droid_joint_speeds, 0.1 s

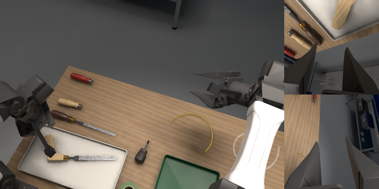R joints -7 18 66 69 34 69, 463 -183 316, 36 79 -50, 71 11 70, 50. L joints 20 -22 121 71 105 64, 248 235 125, 26 17 -95, -70 71 -6, 52. Camera 22 -158 935, 49 15 -86, 33 -94 3

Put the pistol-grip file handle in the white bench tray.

[0.00, 0.00, 0.00, 0.00, 0.00, 0.00, 0.33, 0.00, 0.00, 0.00, 0.08, 0.00, 0.00, 0.31]
